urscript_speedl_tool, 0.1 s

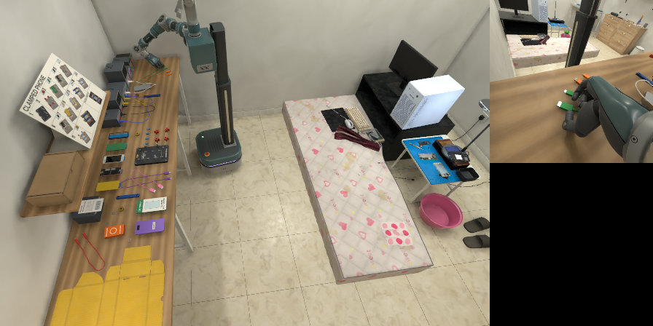R -717 1292 2004, 31 91 26, 76 -7 -64, 12, tips 17 28 106, 18 66 107, 7 44 74, -10 40 66, -21 39 60. Base. Camera 1305, -1 80 60, 100 1 0

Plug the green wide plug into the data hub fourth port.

speedl(in_tool([-0.019, 0.001, 0.045, 0.00, 0.00, 0.00]), a=5)
rq_move(223)
set_thumb([0.000, 0.000, 0.000])
set_index([0.000, 0.000, 0.000])
set_middle([0.000, 0.000, 0.000])
set_ring([0.000, 0.000, 0.000])
set_little([0.000, 0.000, 0.000])
set_base([0.000, 0.000, 0.00])
